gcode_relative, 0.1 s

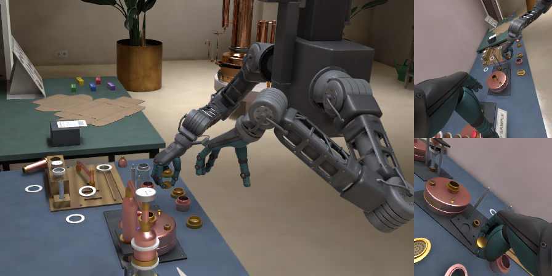R 403 -163 99, 1 0 -100, 99 13 1, 21, tips 16 29 124, 23 65 125, 6 64 125, -10 43 55. L 390 300 332, 0 0 -100, -58 82 0, 96, tips 15 12 123, 21 -106 124, 4 -106 125, -13 -107 122. Base. Camera 839 1359 851, -33 -88 -35, -94 33 5

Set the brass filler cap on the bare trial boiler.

T1 G91 G1 X5.7 Y22.4 Z4.5 A0.4 B0.0 C3.8 S5.9
